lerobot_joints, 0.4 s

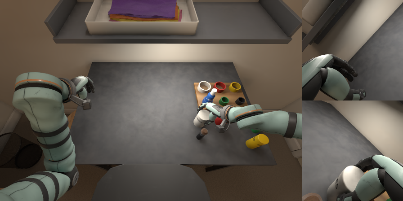R joints 37 78 -68 125 35 -41 82, 384 -230 64, -5 19 -98, 96 29 0, 45, tips 13 10 105, 18 68 106, 3 68 105. L joints 20 8 0 144 69 -154 75, 396 213 220, 7 0 -100, -100 1 -7, 29, tips 13 -19 104, 18 -60 105, 3 -60 105. Torso joints 253. Base. Head 0 52. Camera 125 -1 624, 52 0 -85, 0 -100 0
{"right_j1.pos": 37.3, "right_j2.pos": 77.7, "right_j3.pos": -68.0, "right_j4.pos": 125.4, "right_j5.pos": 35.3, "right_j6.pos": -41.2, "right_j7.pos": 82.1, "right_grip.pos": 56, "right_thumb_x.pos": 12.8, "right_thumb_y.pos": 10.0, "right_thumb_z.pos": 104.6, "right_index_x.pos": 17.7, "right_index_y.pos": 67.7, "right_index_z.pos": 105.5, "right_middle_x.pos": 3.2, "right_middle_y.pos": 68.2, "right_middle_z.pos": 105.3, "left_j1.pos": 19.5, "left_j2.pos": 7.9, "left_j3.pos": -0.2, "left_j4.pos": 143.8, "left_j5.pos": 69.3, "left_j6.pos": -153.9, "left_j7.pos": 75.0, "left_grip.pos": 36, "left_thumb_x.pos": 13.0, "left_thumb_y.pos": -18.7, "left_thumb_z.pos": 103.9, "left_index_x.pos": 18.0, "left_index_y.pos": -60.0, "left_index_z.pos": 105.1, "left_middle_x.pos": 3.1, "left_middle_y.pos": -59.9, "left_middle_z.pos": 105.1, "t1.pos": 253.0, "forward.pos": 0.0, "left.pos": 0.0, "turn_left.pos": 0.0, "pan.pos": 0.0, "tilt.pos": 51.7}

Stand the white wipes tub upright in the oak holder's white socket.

{"right_j1.pos": 37.6, "right_j2.pos": 78.0, "right_j3.pos": -68.0, "right_j4.pos": 125.7, "right_j5.pos": 35.8, "right_j6.pos": -41.3, "right_j7.pos": 82.1, "right_grip.pos": 38, "right_thumb_x.pos": 13.9, "right_thumb_y.pos": 30.7, "right_thumb_z.pos": 101.0, "right_index_x.pos": 17.3, "right_index_y.pos": 53.1, "right_index_z.pos": 102.8, "right_middle_x.pos": 3.3, "right_middle_y.pos": 59.7, "right_middle_z.pos": 103.3, "left_j1.pos": 19.5, "left_j2.pos": 7.9, "left_j3.pos": -0.1, "left_j4.pos": 143.8, "left_j5.pos": 69.3, "left_j6.pos": -153.9, "left_j7.pos": 75.0, "left_grip.pos": 36, "left_thumb_x.pos": 13.2, "left_thumb_y.pos": -18.6, "left_thumb_z.pos": 103.9, "left_index_x.pos": 18.0, "left_index_y.pos": -60.1, "left_index_z.pos": 105.0, "left_middle_x.pos": 3.2, "left_middle_y.pos": -59.7, "left_middle_z.pos": 105.2, "t1.pos": 253.0, "forward.pos": -0.1, "left.pos": 0.0, "turn_left.pos": 0.0, "pan.pos": 0.0, "tilt.pos": 51.7}
